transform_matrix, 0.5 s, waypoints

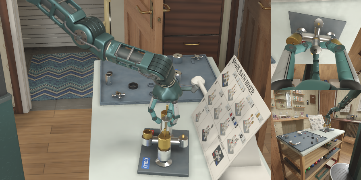R 278 -503 138, 0 1 -100, -96 -26 0, 29, tips 0 -23 152, 19 11 152, -21 12 152. Base. Camera -717 -1299 956, 64 60 -48, 68 -73 -1
matrix: 0.264 -0.965 -0.004 0.278 -0.964 -0.264 0.014 -0.503 -0.014 0.000 -1.000 0.138; gripper: 0.029; thumb: 0.000 -0.023 0.152; index: 0.019 0.011 0.152; middle: -0.021 0.012 0.152
base: 0.000 0.000 0.000

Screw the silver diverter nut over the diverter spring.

matrix: 0.263 -0.965 -0.003 0.278 -0.965 -0.263 0.012 -0.503 -0.012 0.000 -1.000 0.132; gripper: 0.014; thumb: 0.000 -0.013 0.148; index: 0.007 0.004 0.146; middle: -0.010 0.004 0.146
